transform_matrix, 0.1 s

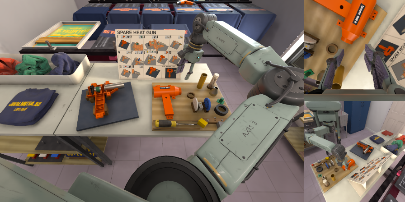R 800 47 126, -6 13 -99, 64 77 7, 53. Base. Head 20 50. Camera 228 26 536, 60 22 -77, 34 -94 0
matrix: -0.768 0.638 -0.056 0.800 0.628 0.767 0.132 0.047 0.128 0.066 -0.990 0.126; gripper: 0.053
base: 0.000 0.000 0.000
head: 0.348 0.873

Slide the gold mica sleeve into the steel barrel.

matrix: -0.801 0.588 0.113 0.825 0.588 0.808 -0.035 -0.009 -0.112 0.039 -0.993 0.136
